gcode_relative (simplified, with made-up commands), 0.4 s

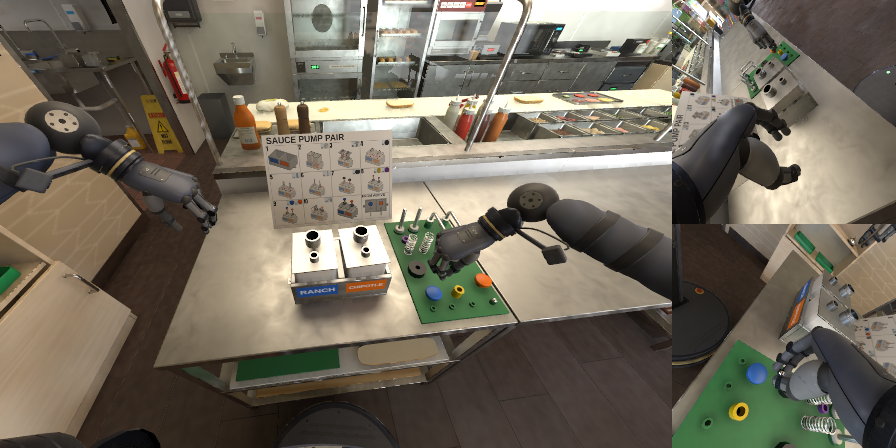R 444 -240 102, 0 0 -100, -14 99 0, 4, tips 15 37 125, 24 55 125, 6 56 126, -9 40 59, -21 40 53. L 441 322 232, -1 0 -100, -10 100 0, 44, tips 15 -17 124, 23 -76 126, 6 -77 125, -10 -40 66, -21 -39 59. Base. Camera 132 4 562, 71 4 -71, 6 -100 0

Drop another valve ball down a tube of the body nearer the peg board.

T1 G91 G1 X25.9 Y75.2 Z39.1 A-0.4 B-0.3 C-10.5 S0.0
T1 M100 (ring) -0.9 0.9 -1.3
T1 M100 (little) -0.2 0.9 -0.9
T2 G91 G1 X0.0 Y0.0 Z0.0 A0.0 B0.0 C0.0 S44.1
